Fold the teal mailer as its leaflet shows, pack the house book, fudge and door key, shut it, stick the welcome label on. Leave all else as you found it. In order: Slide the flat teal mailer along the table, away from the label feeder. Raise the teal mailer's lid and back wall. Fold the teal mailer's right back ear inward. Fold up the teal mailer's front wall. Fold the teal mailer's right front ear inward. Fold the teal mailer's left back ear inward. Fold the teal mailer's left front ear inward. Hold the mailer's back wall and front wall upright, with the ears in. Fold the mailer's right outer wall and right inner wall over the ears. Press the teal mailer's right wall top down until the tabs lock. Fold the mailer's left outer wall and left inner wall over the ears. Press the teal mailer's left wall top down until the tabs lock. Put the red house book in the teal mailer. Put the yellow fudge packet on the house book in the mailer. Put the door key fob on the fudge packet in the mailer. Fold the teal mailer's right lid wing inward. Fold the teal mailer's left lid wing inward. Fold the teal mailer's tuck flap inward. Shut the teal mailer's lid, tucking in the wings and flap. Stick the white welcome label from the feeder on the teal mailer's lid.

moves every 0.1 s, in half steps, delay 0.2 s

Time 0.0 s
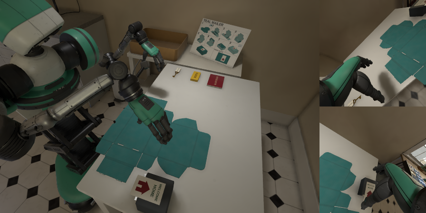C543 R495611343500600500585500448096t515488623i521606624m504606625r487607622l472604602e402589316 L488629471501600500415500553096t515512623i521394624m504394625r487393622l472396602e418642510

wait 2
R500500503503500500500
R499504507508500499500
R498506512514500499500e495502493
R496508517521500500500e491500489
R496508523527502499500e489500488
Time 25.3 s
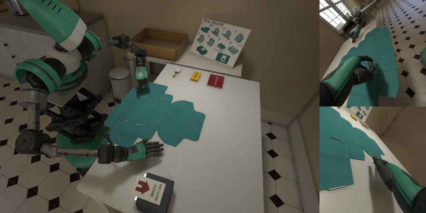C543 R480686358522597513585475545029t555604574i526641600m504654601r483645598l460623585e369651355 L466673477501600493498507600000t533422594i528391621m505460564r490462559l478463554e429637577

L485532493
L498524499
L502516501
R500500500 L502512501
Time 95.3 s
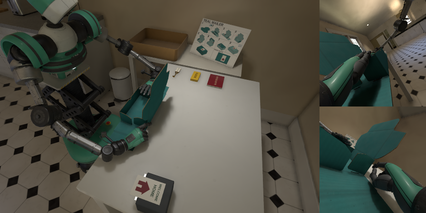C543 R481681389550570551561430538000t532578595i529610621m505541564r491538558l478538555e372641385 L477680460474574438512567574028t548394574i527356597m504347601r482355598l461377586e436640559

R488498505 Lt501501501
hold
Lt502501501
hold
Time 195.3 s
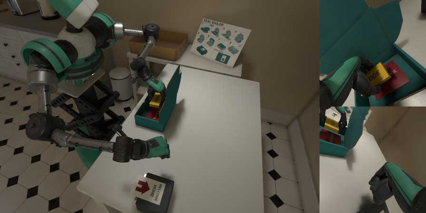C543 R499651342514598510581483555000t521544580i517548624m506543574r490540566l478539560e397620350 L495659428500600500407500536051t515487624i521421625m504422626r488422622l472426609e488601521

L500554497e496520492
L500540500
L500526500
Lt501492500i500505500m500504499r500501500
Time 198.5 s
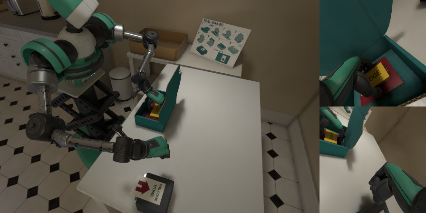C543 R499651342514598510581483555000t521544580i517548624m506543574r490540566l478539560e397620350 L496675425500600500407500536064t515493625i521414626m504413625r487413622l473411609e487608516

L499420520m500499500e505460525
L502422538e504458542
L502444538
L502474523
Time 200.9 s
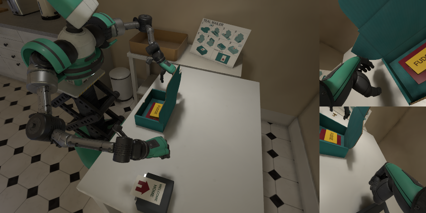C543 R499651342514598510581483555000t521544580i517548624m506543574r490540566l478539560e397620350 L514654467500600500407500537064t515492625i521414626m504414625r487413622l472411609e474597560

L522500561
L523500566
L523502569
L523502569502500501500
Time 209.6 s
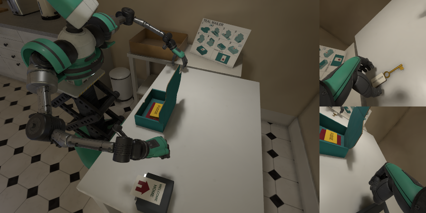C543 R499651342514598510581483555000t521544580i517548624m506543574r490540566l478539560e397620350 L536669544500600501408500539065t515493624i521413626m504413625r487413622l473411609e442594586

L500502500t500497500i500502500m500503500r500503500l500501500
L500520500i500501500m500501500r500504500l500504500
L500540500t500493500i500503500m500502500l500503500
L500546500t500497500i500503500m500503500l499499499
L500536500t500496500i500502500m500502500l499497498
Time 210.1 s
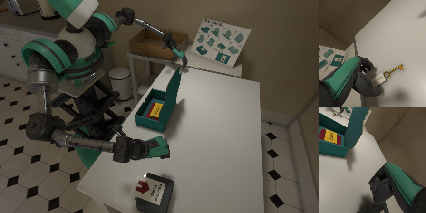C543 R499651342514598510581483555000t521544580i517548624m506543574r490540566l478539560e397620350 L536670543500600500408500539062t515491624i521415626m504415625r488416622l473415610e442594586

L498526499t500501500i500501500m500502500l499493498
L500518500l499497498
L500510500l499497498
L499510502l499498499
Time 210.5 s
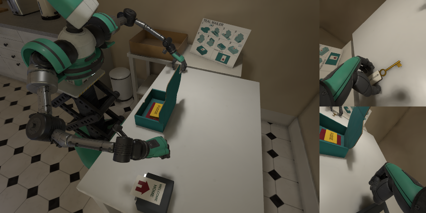C543 R499651342514598510581483555000t521544580i517548624m506543574r490540566l478539560e397620350 L536678543500600500408499540055t515487624i521417626m504417625r488417622l474418611e445595585

Ll499497498
Lm500499500l499497498
L499508502t500503500i501497500m500497500r500498500l499495499
L499496502t500506500i501494500m500494500r500496500
L499482502t500507500i501493500m500494500l500497499
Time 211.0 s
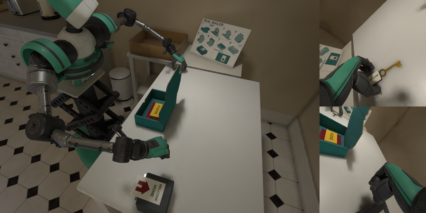C543 R499651342514598510581483555000t521544580i517548624m506543574r490540566l478539560e397620350 L536678543501600500408500539055t515488624i521418625m504418625r488417622l474418611e445595585

L500468500t500504500l500496499
L500462500t501500500i499500500m500500501
L497462500t500499500m500501500
L500466500m500502500
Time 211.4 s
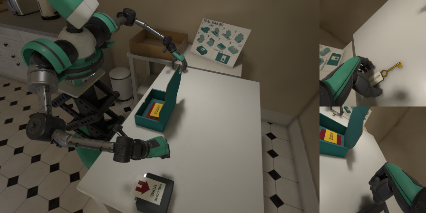C543 R499651342514598510581483555000t521544580i517548624m506543574r490540566l478539560e397620350 L536675543500600500408500539068t515494624i522412625m504412625r487413622l473412610e444595585

L499480502t500499500i500501500
L500492500
hold
hold
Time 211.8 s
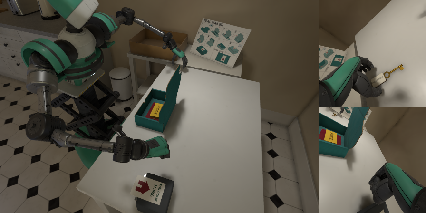C543 R499651342514598510581483555000t521544580i517548624m506543574r490540566l478539560e397620350 L536669543500600501408500539065t515493624i521413625m504414625r487413622l473411609e442594586

Lt500495500i500505500m500505500r500505500l500503500
hold
Lt500495500i500505500m500505500r500505500l500503500
Lt500496500i500505500m500505500r500505500l500504500
Lt500496500i500505500m500505500r500505500
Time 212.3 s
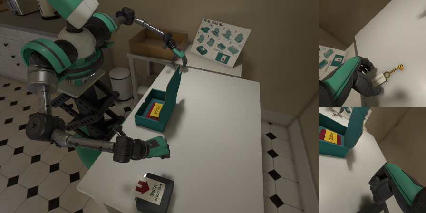C543 R499651342514598510581483555000t521544580i517548624m506543574r490540566l478539560e397620350 L536669543500600500408500539056t515489624i521418625m504418625r488418622l473414609e442594586

Lt500496500i500505500m500505500r500505500l500503500
Lt500496500i500505500m500505500r500505500l499503500
Lt500496500i500505500m500505500r500505500l499503500
Lt500496500i500505500m500505500r500505500l500503500
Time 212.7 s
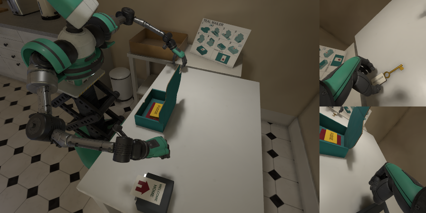C543 R499651342514598510581483555000t521544580i517548624m506543574r490540566l478539560e397620350 L536669543500600500408500539046t515484624i521424625m504424625r488423622l473419610e442594586

Lt500496500i500505500m500505500r500505500l500503500
Lt500496500i500505500m500505500r500505500l500503500
Lt500496500i500505500m500505500r500505500l500503500
Lt500496500i500505500m500505500r500505500l500504500
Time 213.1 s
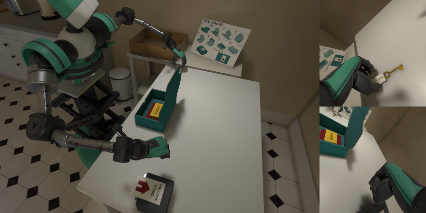C543 R499651342514598510581483555000t521544580i517548624m506543574r490540566l478539560e397620350 L536669543500600500408500539034t515480624i521430625m504431625r488430622l472423610e442594586

Lt499496500i500505500m500505500r500505500
Lt499495500i500505500m500505500r500505500l500504500
Lt500495500i500505500m500505500r500505500l500504500
Lt500495500i500505500m500505500r500505500l500505500
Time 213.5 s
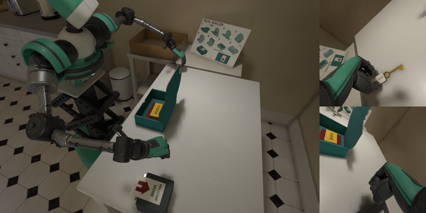C543 R499651342514598510581483555000t521544580i517548624m506543574r490540566l478539560e397620350 L536669543500600500408500539023t515475624i521437625m504437625r488436622l472427610e442594586

Lt500495500i500506500m500505500r500506500l500505500
Lt500495500i500506500m500505500r500506500l500506500
Lt500495500i500506500m500505500r500506500l500506500
Lt500495500i500506500m500506500r500505500l500506500
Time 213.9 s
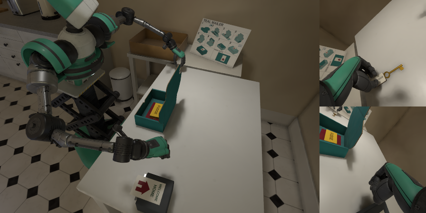C543 R499651342514598510581483555000t521544580i517548624m506543574r490540566l478539560e397620350 L536669543500600500408500539011t515469624i521443626m504443626r488443622l472433610e442594586

Lt500495500l500506500
Lt500495500l500506500
L500502500t500495500l500506500
Lt500496500l500505499
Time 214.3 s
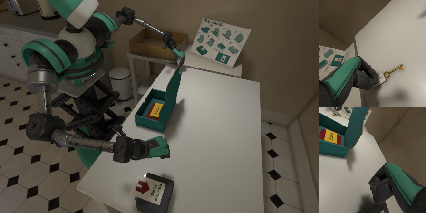C543 R499651342514598510581483555000t521544580i517548624m506543574r490540566l478539560e397620350 L536669543500600500408500539000t515463625i521449626m504450626r488449622l472441610e442594586

L500504500t500495498i500503499m500501499
Lt501493497i500505498
Lm500501499
Lt500496499i500503499
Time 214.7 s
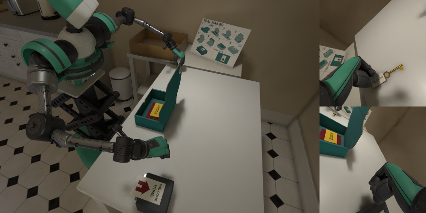C543 R499651342514598510581483555000t521544580i517548624m506543574r490540566l478539560e397620350 L536670543500600500408500539000t515460624i521449626m504450625r488449622l472447609e442594586

hold
L498500499
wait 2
L499500502
hold
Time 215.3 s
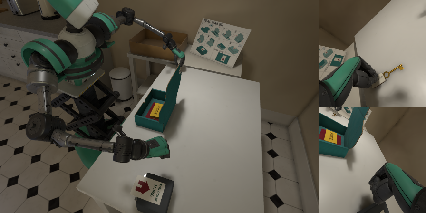C543 R499651342514598510581483555000t521544580i517548624m506543574r490540566l478539560e397620350 L536670543500600500408500539000t515459624i521449626m504451625r488449622l472447609e442594586

Lt501499500i499500500m500497501r500497500l500497501
Lt500511501i501484503m500491501r500491500l498488502
Lt500525501i501475501m500473502r500473501l499474501
Lt500527500i500476500m500470501r500472500
Lt500519499i499482497m500479499r500480499l501485499
Ll502491499
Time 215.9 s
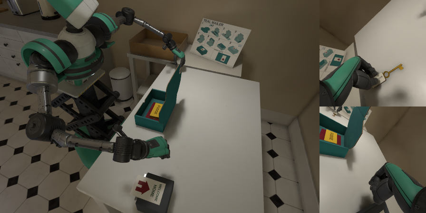C543 R499651342514598510581483555000t521544580i517548624m506543574r490540566l478539560e397620350 L536670543500600500408500539018t515470625i522436628m504439626r487437623l470434611e442594586

hold
Lr500499500
hold
hold
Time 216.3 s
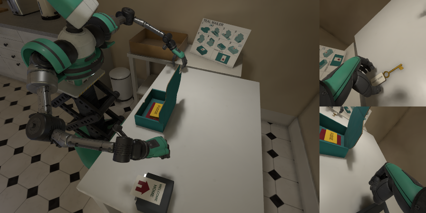C543 R499651342514598510581483555000t521544580i517548624m506543574r490540566l478539560e397620350 L536670543500600500408500539055t515488624i521418625m504418625r487418622l472416610e442594586

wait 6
L500508500
L500522500
L499532502
L499532502498500499500
L499528502
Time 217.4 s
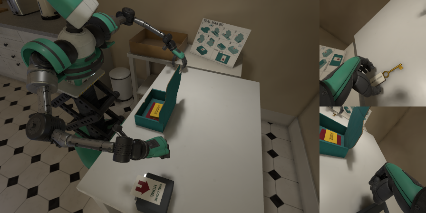C543 R499651342514598510581483555000t521544580i517548624m506543574r490540566l478539560e397620350 L536672543500600500408500539056t515489624i521418625m504418625r487417622l473415610e443594585

L500524500
L500516500
hold
hold
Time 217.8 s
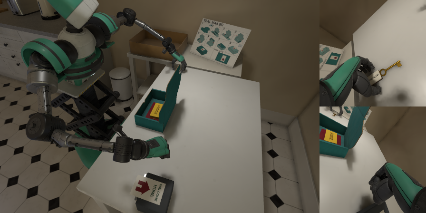C543 R499651342514598510581483555000t521544580i517548624m506543574r490540566l478539560e397620350 L536678543500600500408500539056t515489624i521418625m504418625r487417622l473415610e444595585

Lm500499500
hold
Lt500494500i500505500m500505500r500505500l500504500
Lt500495500
L500502500i500505500r500505500
Lt500495500i500505500m500505500r500505500l500503500
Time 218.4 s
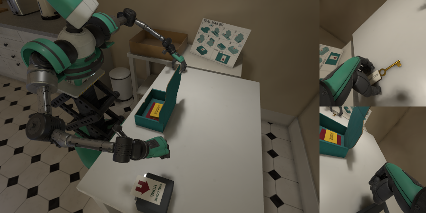C543 R499651342514598510581483555000t521544580i517548624m506543574r490540566l478539560e397620350 L536678543500600500408500539053t515488624i521420625m504420625r487420622l473418610e444595585

Li500505500r500505500l500503500
L499500502t500495500i500505500m500505500r500505500l500503500
Li500505500m500505500r500505500l500503500
Lt500495500i500505500r500505500l500503500
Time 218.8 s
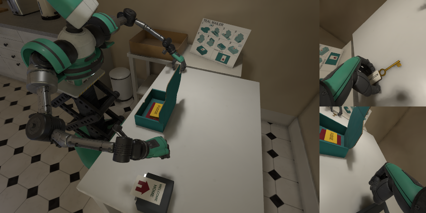C543 R499651342514598510581483555000t521544580i517548624m506543574r490540566l478539560e397620350 L536678543500600500408500539045t515485624i521425625m504426625r487426622l473422610e444595585

L500502500t500495500i500505500m500504500r500505500l500503500
Lt500495500i500505500m500505500r500505500l500503500
Lt500494500i500505500r500505500l500504500
L502502501t500494500i500505500m500505500r500506500l500504500
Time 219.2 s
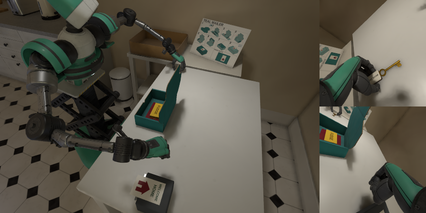C543 R499651342514598510581483555000t521544580i517548624m506543574r490540566l478539560e397620350 L536678543500600500408500539036t515482625i521431625m504432625r487432622l473425610e444595585

Lt500498500i500501500m500505500r500506500l500504500
Lt500495499i500501500m500500499r500501500l500506500
L500502500t500489498i500503499m500500499r500502499l500508500
Lt501483497i500506498m500501499r500503499
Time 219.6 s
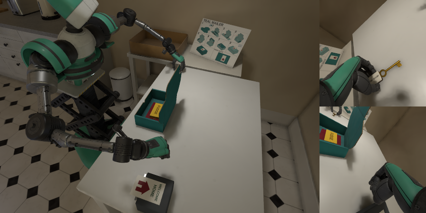C543 R499651342514598510581483555000t521544580i517548624m506543574r490540566l478539560e397620350 L536678543500600500408500539032t515482625i521434626m504436626r487438622l473430610e444595585

Lt501482496i500508498m500503499
Lr501503499
Lm500504499
Lt500484497i499509498r501504499
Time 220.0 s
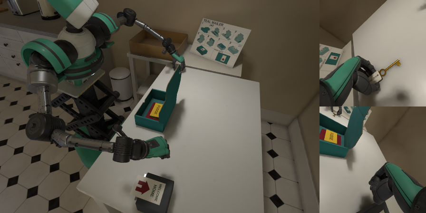C543 R499651342514598510581483555000t521544580i517548624m506543574r490540566l478539560e397620350 L536678543500600500408500539030t515479624i521434625m504435625r487437622l473438610e444595585

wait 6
L500490500t499483496
L499476502
L502450501
L500434500
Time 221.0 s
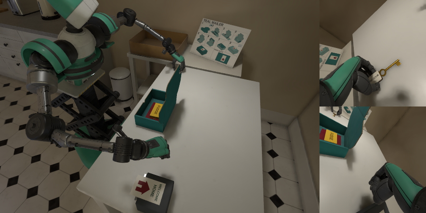C543 R499651342514598510581483555000t521544580i517548624m506543574r490540566l478539560e397620350 L536678543500600500408500540030t515479625i520435626m504436625r488438622l473438610e444595585

L498434496
L496446486499498502500
L494458464
L491468443502498501500
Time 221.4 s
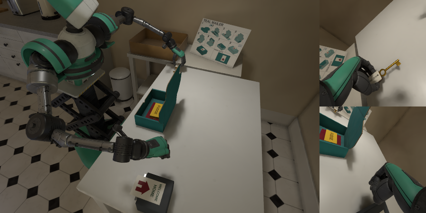C543 R499651342514598510581483555000t521544580i517548624m506543574r490540566l478539560e397620350 L536667543501600500408501539029t515479625i520434626m504435625r488437622l473438610e441593586

L488476433
L487482434
L487488437t498484496i500509497
L487488437
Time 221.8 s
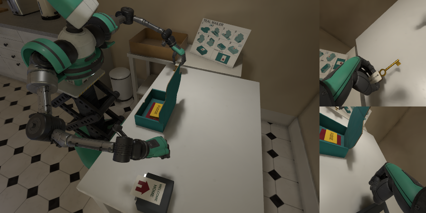C543 R499651342514598510581483555000t521544580i517548624m506543574r490540566l478539560e397620350 L534660533500600500408500538029t515479625i520434626m504435625r488437622l473438610e442593586

L486488433
L484488429500498500500
L485490425
L483490423
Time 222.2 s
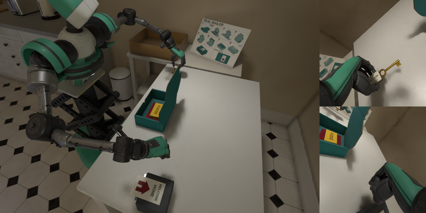C543 R499651342514598510581483555000t521544580i517548624m506543574r490540566l478539560e397620350 L532658520499600500408500538030t514480624i521435625m504436625r488437622l473438610e446594584

L482492425
L481492424
L481492424
L479492422e544510466
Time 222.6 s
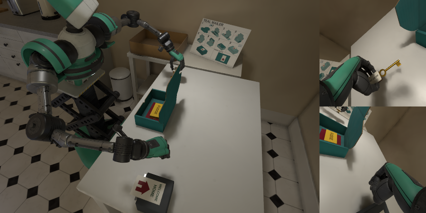C543 R499651342514598510581483555000t521544580i517548624m506543574r490540566l478539560e397620350 L528656505499600500407499538030t514480624i521435625m504436625r488437622l473438610e453597580

L478492427500498500500e542508465
L477492431e540508465
L476496433e538512464
L475496430e539512463
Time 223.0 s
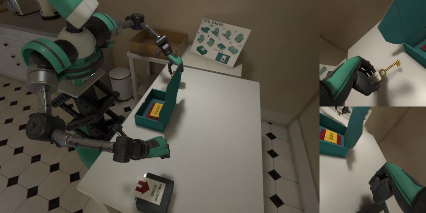C543 R499651342514598510581483555000t521544580i517548624m506543574r490540566l478539560e397620350 L524654489499600500407499537030t514480624i521435625m504436625r488437622l473438610e462599574

L469498419
L458498407500498500500
L452498402
L449498405
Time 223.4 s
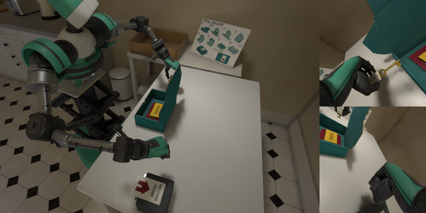C543 R499651342514599510581483555000t521544580i517548624m506543574r490540566l478539560e397621350 L519654474499600500407499537030t514480624i521435625m504436625r488437622l473438610e470602565

L449500408e541514420
L450502411e538510414
L451504412498498499500e532512412
L453506419e524514416
